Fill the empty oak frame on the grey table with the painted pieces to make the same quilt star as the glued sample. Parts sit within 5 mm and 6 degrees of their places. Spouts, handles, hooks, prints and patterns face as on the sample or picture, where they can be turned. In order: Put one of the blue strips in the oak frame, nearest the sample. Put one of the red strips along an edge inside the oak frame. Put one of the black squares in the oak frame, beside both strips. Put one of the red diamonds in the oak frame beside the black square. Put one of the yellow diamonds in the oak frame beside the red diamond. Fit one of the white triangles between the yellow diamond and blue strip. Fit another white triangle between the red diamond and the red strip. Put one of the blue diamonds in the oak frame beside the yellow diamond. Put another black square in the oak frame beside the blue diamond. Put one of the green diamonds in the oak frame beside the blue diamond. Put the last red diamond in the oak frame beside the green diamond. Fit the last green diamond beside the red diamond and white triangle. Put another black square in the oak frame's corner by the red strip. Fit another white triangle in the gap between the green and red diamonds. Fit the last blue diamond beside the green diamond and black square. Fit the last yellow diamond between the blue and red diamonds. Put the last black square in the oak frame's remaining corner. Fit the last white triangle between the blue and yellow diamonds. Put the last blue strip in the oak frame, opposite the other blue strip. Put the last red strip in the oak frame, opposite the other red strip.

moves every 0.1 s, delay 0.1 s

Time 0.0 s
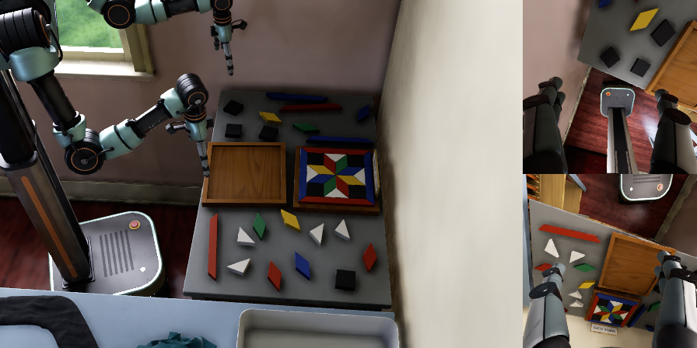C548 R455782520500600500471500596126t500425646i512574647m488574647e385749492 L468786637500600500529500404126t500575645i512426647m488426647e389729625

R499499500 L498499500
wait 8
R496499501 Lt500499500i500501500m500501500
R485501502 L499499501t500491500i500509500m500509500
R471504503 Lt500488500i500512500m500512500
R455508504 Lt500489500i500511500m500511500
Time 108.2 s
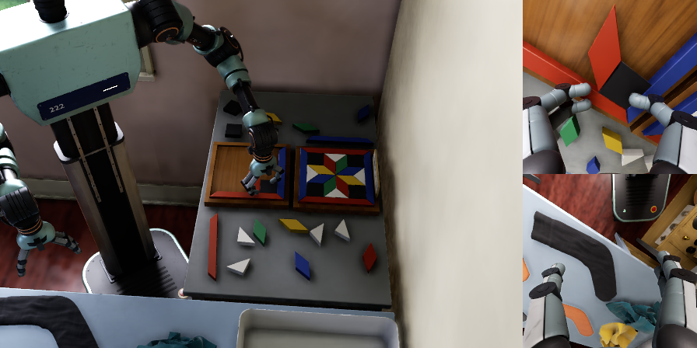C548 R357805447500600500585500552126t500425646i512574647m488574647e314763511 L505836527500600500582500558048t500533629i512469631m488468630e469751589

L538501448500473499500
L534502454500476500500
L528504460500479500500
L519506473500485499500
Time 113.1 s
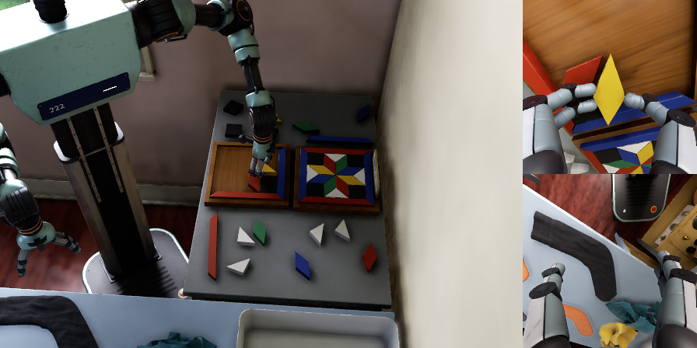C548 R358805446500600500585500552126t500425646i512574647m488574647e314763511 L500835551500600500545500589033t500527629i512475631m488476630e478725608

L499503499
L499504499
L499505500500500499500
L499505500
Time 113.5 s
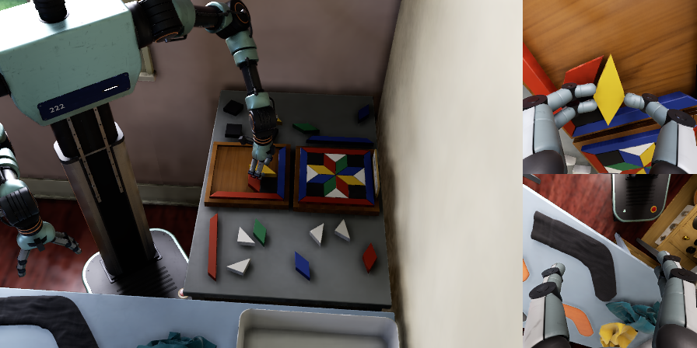C548 R358805446500600500585500552126t500425646i512574647m488574647e314763511 L500837551500600500546500589033t500527629i512475631m488476630e476728607

L499505500
L500504499
L500502497
L501500495
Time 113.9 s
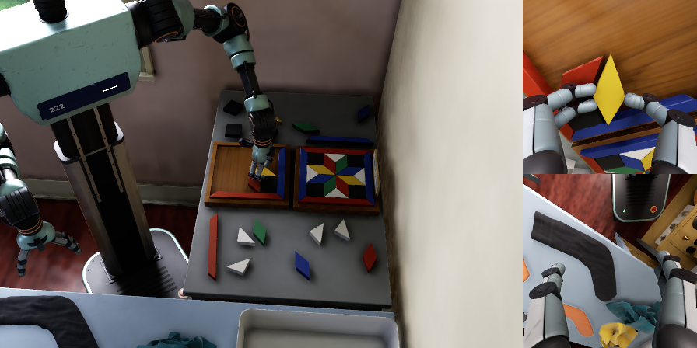C548 R357805446500600500585500552126t500425646i512574647m488574647e314763511 L501839550501600500546500589033t500527629i512475631m488476630e473731607

L501499494
hold
L500499499
hold
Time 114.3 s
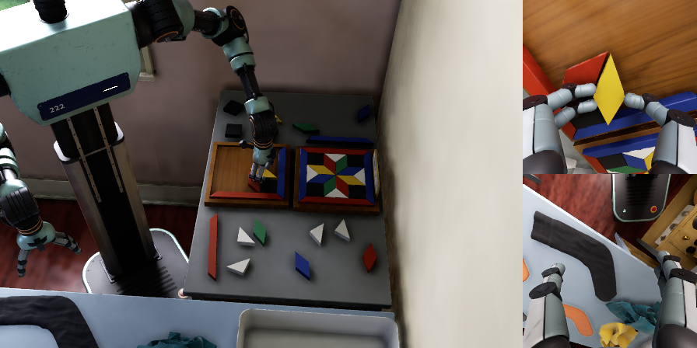C548 R357805446500600500585500552126t500425646i512574647m488574647e314763511 L501839549501600500545500589033t500527629i512475631m488476630e473732606

hold
Lt500497499m500502500
L499500500t500499500i500501500m500501500
Lt500501500i500499500m500499500
Lt500502500i500498500m500498500
L499499500t500503500i500496500m500496500
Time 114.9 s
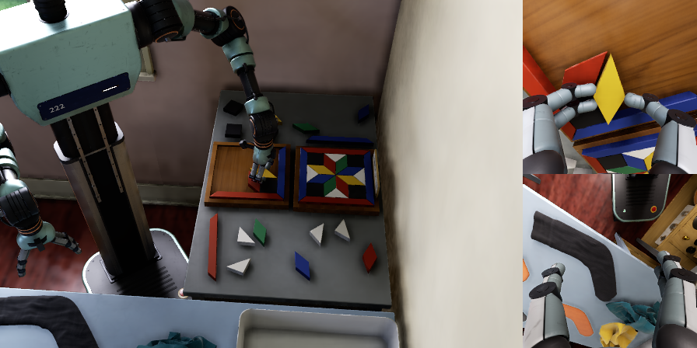C548 R357805446500600500585500552126t500425646i512574647m488574647e314763511 L501839549501600500545500589035t500528630i512475631m488476631e473733606

L499498499t500504499i500495500m500495499
L501495497500498500500t500505500i500493500m500494500
L504492494500494500500i500495500
L510493486500487500500i500498500
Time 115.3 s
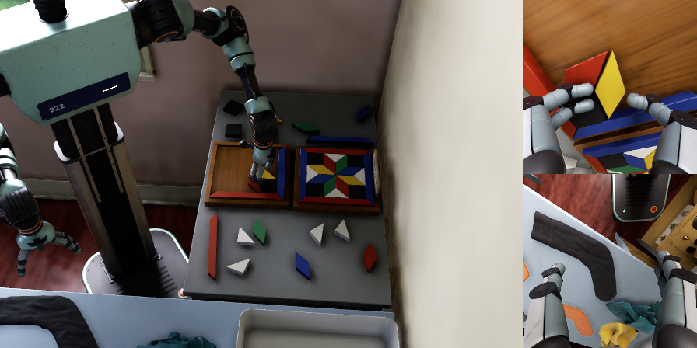C548 R357805446500600500585500552126t500425646i512574647m488574647e314763511 L502838548500600500544500590045t500532629i512469631m488470630e474732606

L515496478500480500500
L520497471500473500500m500499500
L522497468500469500500t500499500
L524497465500467500500
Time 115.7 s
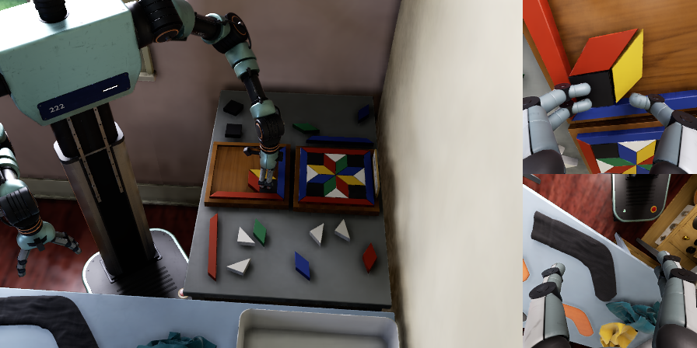C548 R357805446500600500585500552126t500425646i512574647m488574647e314763511 L508836539500600500514500599048t500534629i512468631m488469630e474740598

L524497465500467500500
L525497464500467500500
L524498466500468500500
L524499466500468499500
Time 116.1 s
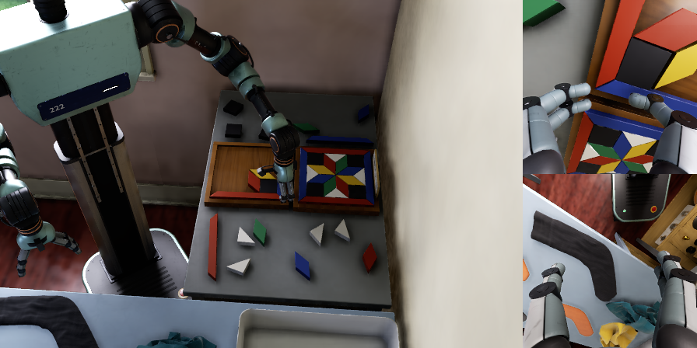C548 R358805446500600500585500552126t500425646i512574647m488574647e314763511 L519835524500600500468500595047t500533629i512468631m488468630e475751583

L524500466500467499500
L524500465500467499500
L524500465500467500500
L524500466500467500500
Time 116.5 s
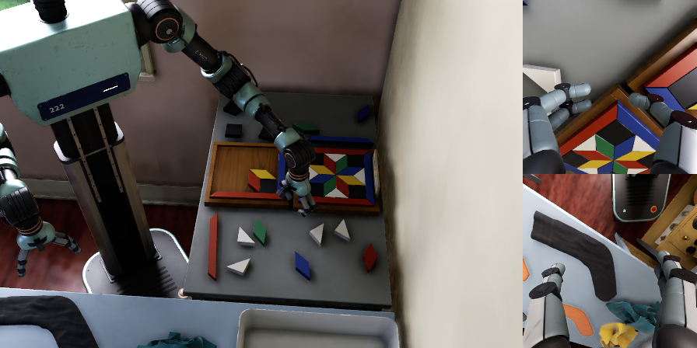C548 R358805446500600500585500552126t500425646i512574647m488574647e314763511 L529836510500600500429500570047t500533629i512468631m488468630e477756564

L524501467500468499500
L521503470500472499500
L517504475500476499500
L512505483500483499500
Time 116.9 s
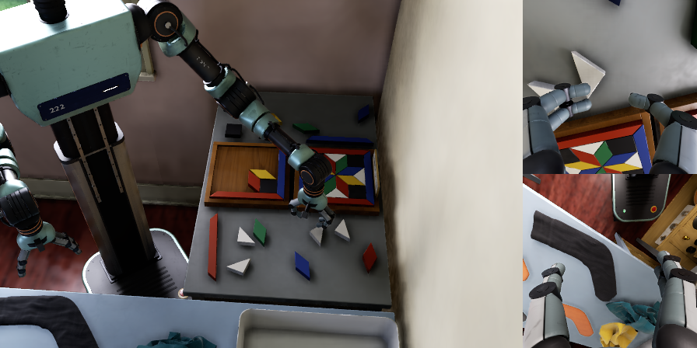C548 R358805446500600500585500552126t500425646i512574647m488574647e314763511 L538837497499600500406499534047t500533629i512468631m488468630e482754545

L508506490500489499500
L503504496500495500500
L500500499500498500500
L499499500
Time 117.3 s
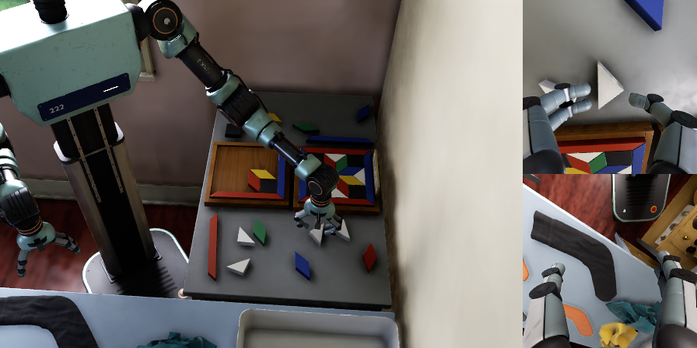C548 R358805446500600500585500552126t500425646i512574647m488574647e314763511 L541840493499600500402499520047t500533629i512468631m488468630e483752539

hold
hold
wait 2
L499508501t500497500i500504500m500504500
L498516501t500496500i500505500m500505500
